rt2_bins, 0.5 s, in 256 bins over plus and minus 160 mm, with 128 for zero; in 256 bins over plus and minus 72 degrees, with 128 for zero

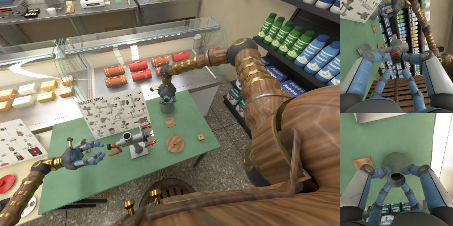R 736 -226 104, 1 0 -100, 58 -81 0, 46, tips 0 -33 178, 34 0 179, -1 33 178, -32 0 178. L 460 265 190, 0 -100 0, 54 0 84, 53, tips 0 36 179, 36 0 179, 0 -36 179, -36 0 178. Base. Camera 105 -23 900, 53 -19 -83, -34 -94 0

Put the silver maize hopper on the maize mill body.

0 110 142 185 146 113 129 214 128 128 128 128 128 128 129 128 129 128 127 129 124 131 191 128 125 128 111 128 151 128 150 128 128 128 106 128 106 128 128 128 128 128
